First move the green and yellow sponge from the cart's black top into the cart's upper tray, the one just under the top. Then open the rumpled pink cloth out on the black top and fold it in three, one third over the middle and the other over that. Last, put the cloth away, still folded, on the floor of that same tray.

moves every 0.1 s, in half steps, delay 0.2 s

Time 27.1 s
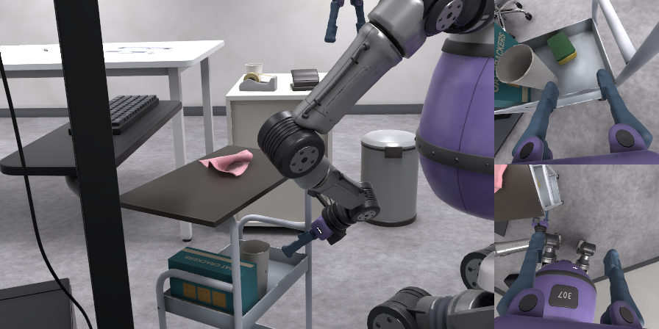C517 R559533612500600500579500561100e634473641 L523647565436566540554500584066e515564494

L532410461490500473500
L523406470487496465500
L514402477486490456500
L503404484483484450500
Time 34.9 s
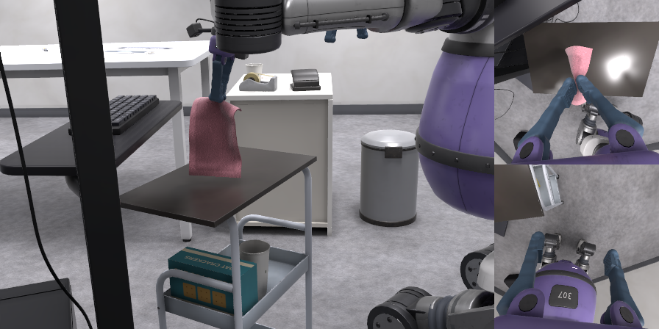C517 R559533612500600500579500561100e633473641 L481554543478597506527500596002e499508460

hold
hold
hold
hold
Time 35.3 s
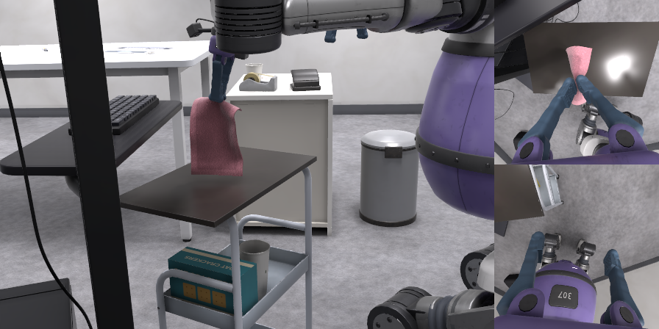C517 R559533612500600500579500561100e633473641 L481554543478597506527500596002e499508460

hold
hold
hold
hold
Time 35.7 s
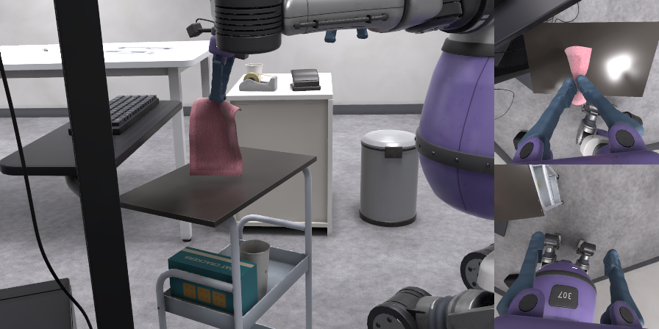C517 R559533612500600500579500561100e633473641 L481554543478597506527500596002e499508460

hold
hold
hold
hold
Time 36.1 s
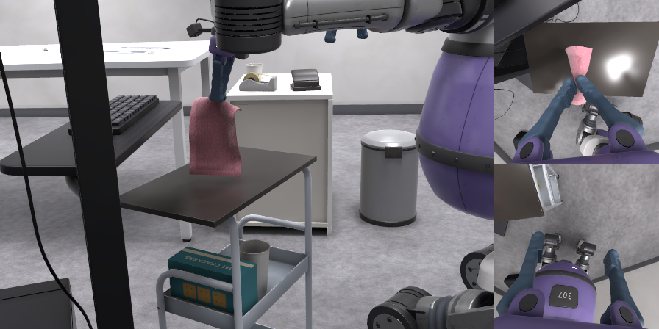C517 R559533612500600500579500561100e633473641 L481554543478597506527500596002e499508460

hold
hold
hold
hold
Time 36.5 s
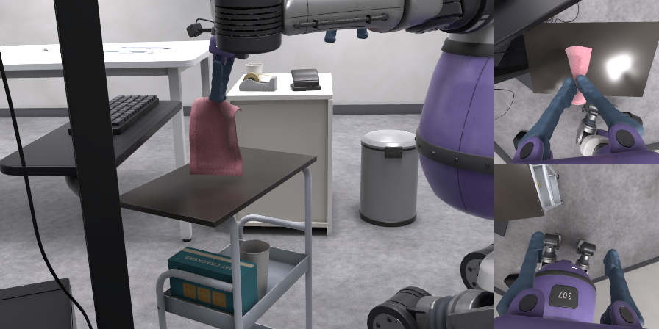C517 R559533612500600500579500561100e633473641 L481554543478597506527500596002e499508460

hold
hold
hold
hold
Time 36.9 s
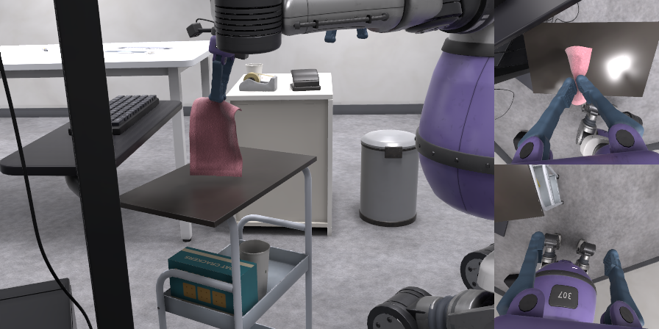C517 R559533612500600500579500561100e633473641 L481554543478597506527500596002e499508460

L501528514500500498500
L505556531502500498500
L513568555510502497500
L521568574518502496500
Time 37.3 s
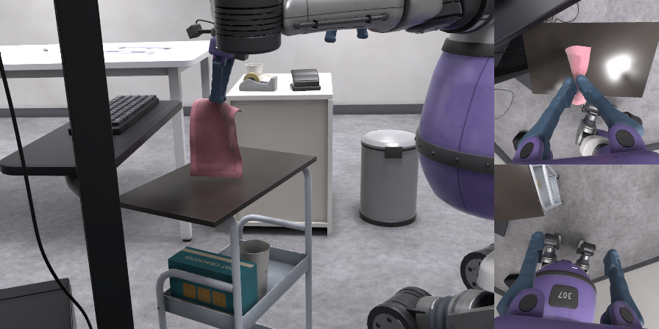C517 R559533611500600500579500561100e634473641 L481554543478597507527500596002e499509461

L524570583521500494500
L524570585521500494500e487530549
L521566576520500496500e490526541
L520560568520500496500
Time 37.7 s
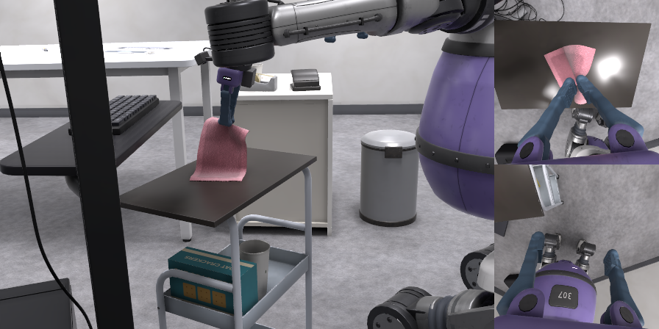C517 R559533611500600500579500561100e633473641 L485569557481597515527491596002e495515470

L518558564518500496500
L516556562516500496500
L517552556514500497500
L514542545512500497528
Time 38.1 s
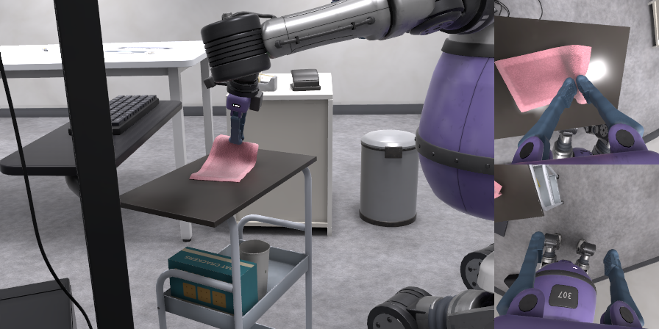C517 R559533611500600500579500561100e634473641 L490586575485594530526474593002e494522479

L508524525
L501506508
hold
hold
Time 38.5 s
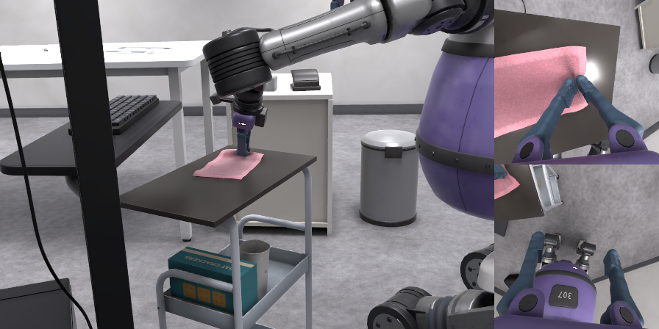C517 R559533612500600500579500561100e634473641 L493595585488592537525466591003e494528485

L500504498
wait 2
L500500498500500500508
L498478496
L495454487496500500510
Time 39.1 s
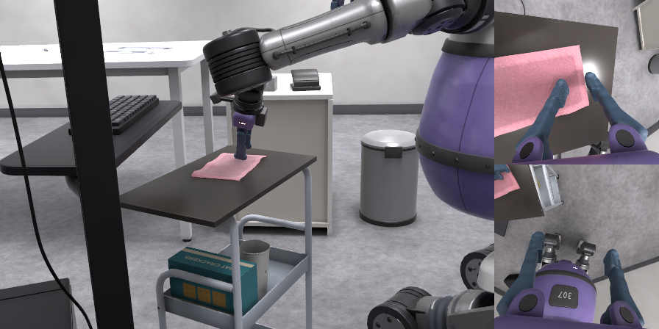C517 R559533612500600500579500561100e634473641 L493594585487592538525466591029e494528486

L488456457488502497500
L479474426479502492500
L473490407473502491500
L473498403471504491500
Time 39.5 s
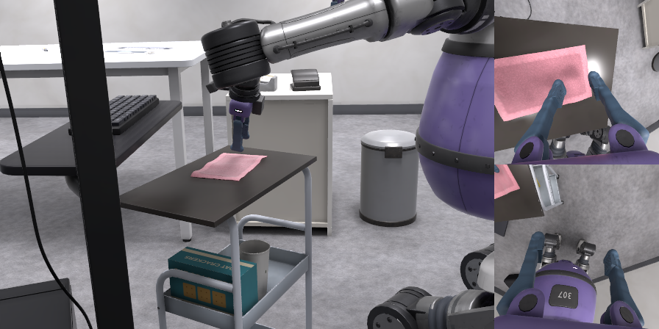C517 R559533612500600500579500561100e633473641 L491587580488593534526470592040e494524482

L473502403471504489500
L473504405471502491500
L477504420474502494500
L484502440482502494500
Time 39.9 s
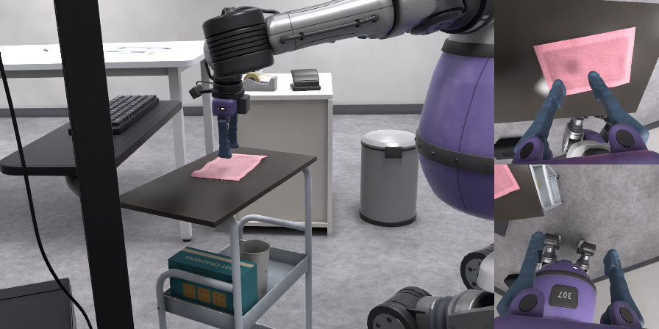C517 R559533612500600500579500561100e634473641 L485586559496599514526488596040e495519473

L491502467490500497500
hold
L500500500498500500500
hold
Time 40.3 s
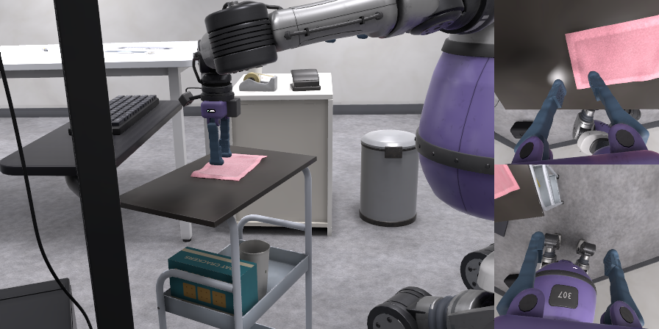C517 R559533611500600500579500561100e634473641 L482586546500600500527500596040e496516468

L498504502500502500500
L487520505500510500500
L479538506500516500500
L485546505500512500500
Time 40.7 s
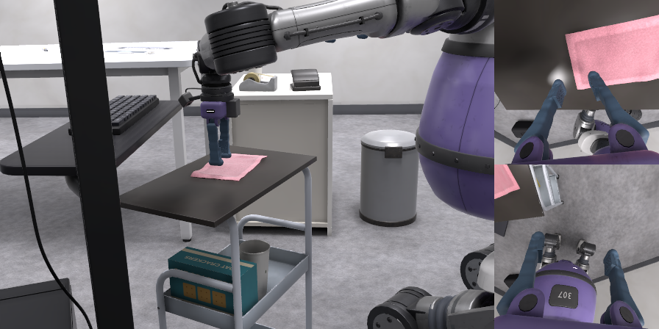C517 R559533611500600500579500561100e633473641 L481587546500600500528500596040e496517468

L494544501500506500460
L498526500
L500508500
hold
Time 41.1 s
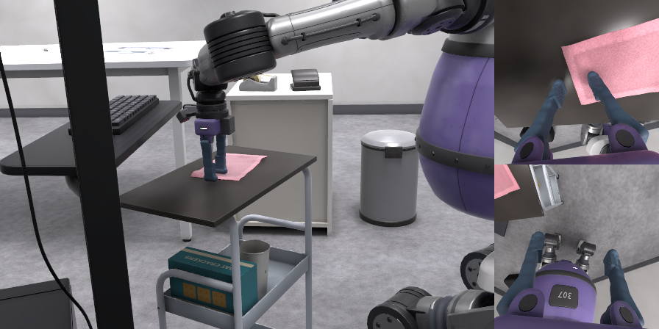C517 R559533611500600500579500561100e634473641 L478596547500600500536500593038e496520471

L502496502
L503472508490500503500e492490519
L506452519479500508500e486492545
L516454542465500513500
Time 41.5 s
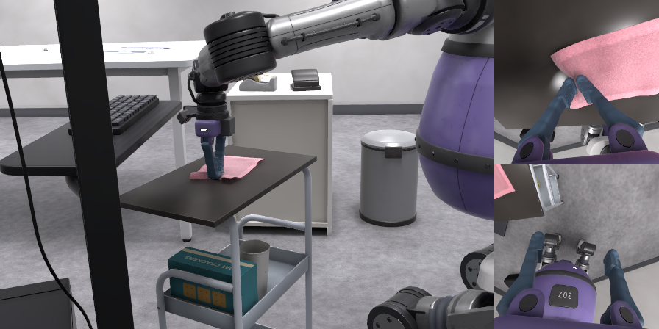C517 R559533611500600500579500561100e634473641 L479596547500600498536501593002e496520472

L522470560454500518500
L521492558456500518500
L518512546464500515500
L513526533473500511500
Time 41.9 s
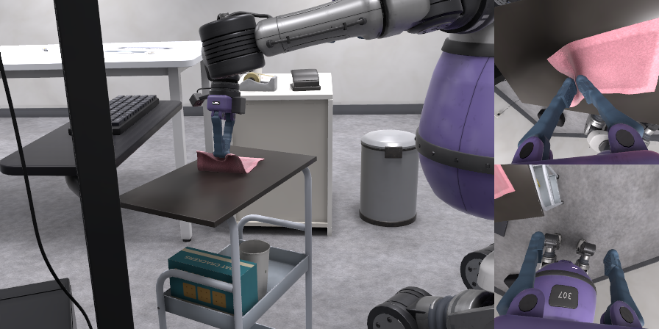C517 R559533612500600500579500561100e633473641 L482588557490595471534530589002e492521490

L510530523479500508500
L505520513489500505500
hold
hold
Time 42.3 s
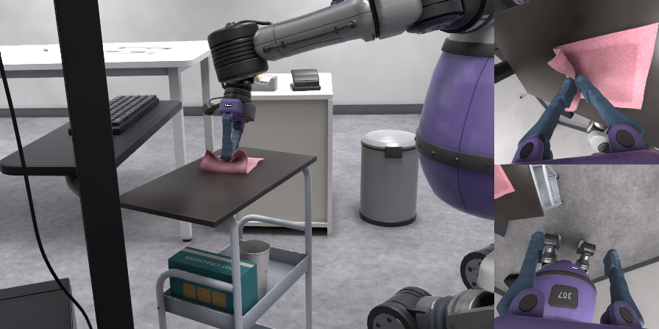C517 R559533612500600500579500561100e633473641 L485593563483587453531550581002e494526510

L500500500500500500500
L500500500500500500514
hold
hold
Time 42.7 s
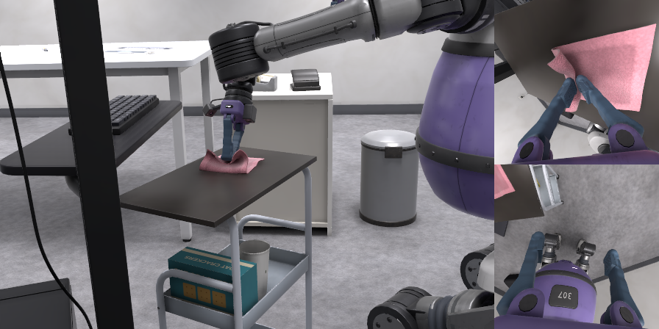C517 R559533612500600500579500561100e634473641 L485593564482587453531550581002e494527511

hold
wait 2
L502500502
L508496521506500497500
L515488538515500493509
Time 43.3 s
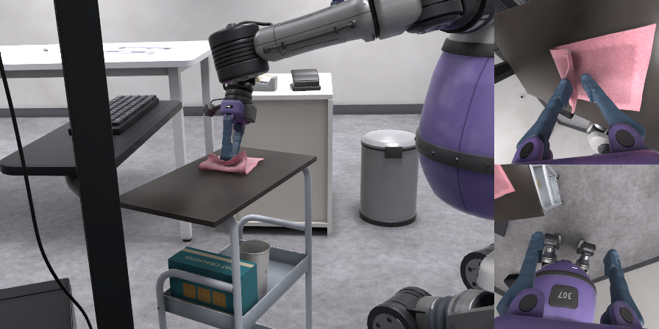C517 R559533611500600500579500561100e633473641 L485593564482587453531550581016e494527511

L515472538521500492500
L513460533525500490517
L514468540535500487500
L518484548544500484506
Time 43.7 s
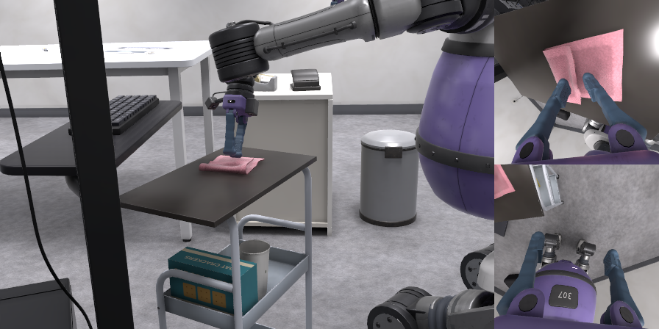C517 R559533612500600500579500561100e633473641 L487590570486591462533541585025e494526512

L520498548542500484500
L516508544536500485500
L510508525521500492500
hold
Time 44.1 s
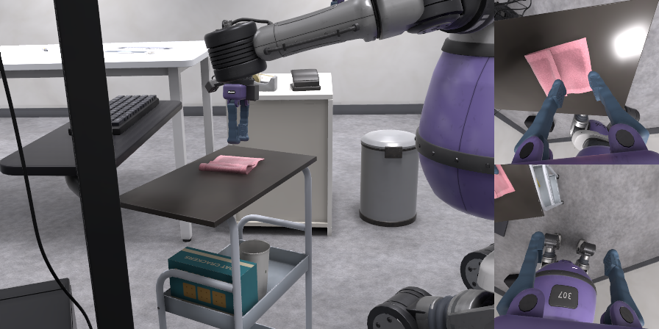C517 R559533611500600500579500561100e634473641 L491585580496599490536510593039e493526505

L500500502
hold
L500504500
L500520500
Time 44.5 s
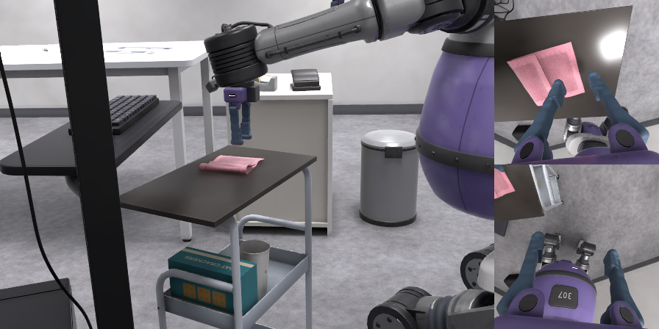C517 R559533612500600500579500561100e633473641 L492586583500600499536501593039e493527503

L500540500502500498500
L500548500
L500544500500500500460
L500526500
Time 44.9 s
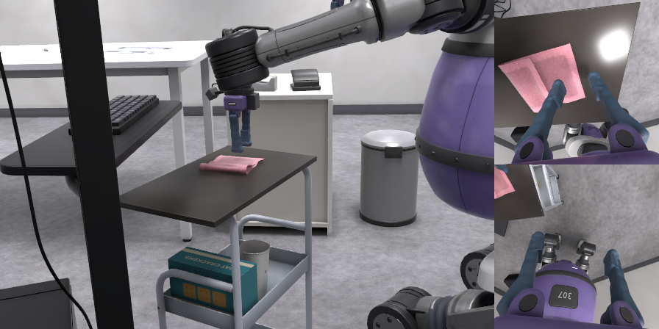C517 R559533612500600500579500561100e633473641 L492591583500600500536500593039e494528503

hold
hold
hold
hold
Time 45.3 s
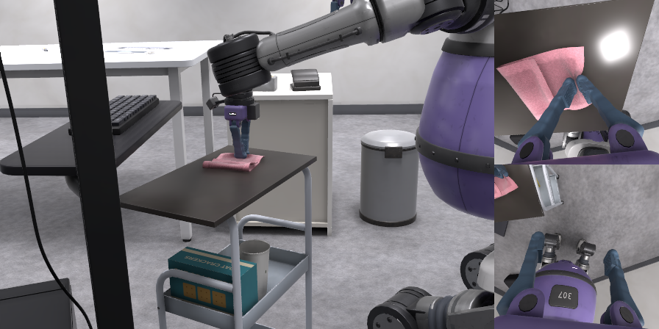C517 R559533611500600500579500561100e633473641 L492597583500600500536500593002e494531504

L498496498502500500500
L497472490510500497500
L492446477521500492500
L480448452534500485500e496468389
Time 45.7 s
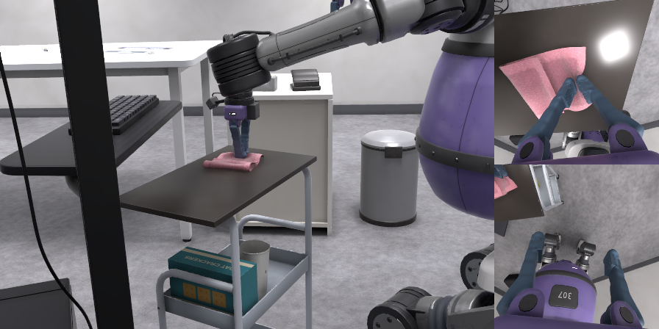C517 R559533612500600500579500561100e633473641 L492596583501600502536498593002e494531503

L472466431544500482500e507460362
L474488431542500484500
L479506446533502487500
L484522460527502489500
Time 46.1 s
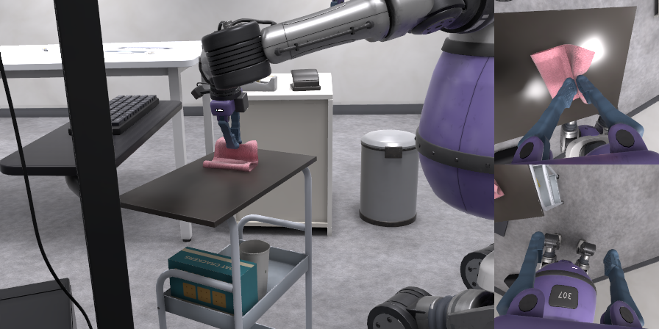C517 R559533611500600500579500561100e634473641 L487586571511595528534470589002e494524481

L489528471523500490500
L494520483515498493500
hold
hold
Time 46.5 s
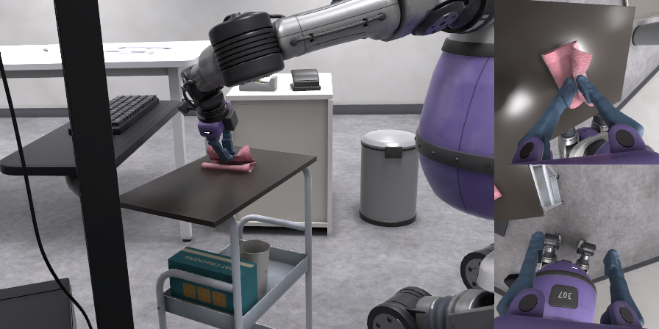C517 R559533611500600500579500561100e633473641 L484591563518587546531451581002e498520465

hold
L500500500
L500500500500500500514
hold
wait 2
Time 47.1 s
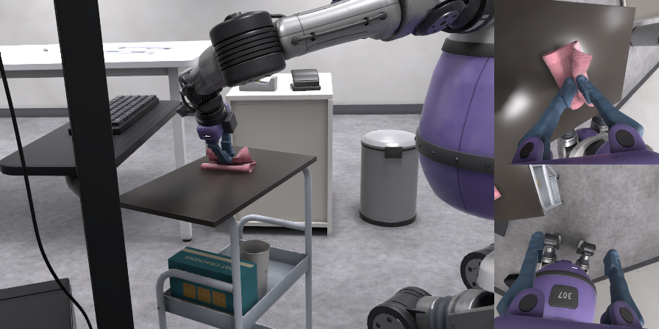C517 R559533612500600500579500561100e633473641 L484591563518586547531450581002e499520464

hold
hold
L495496487494500503503
L485490464485500507500
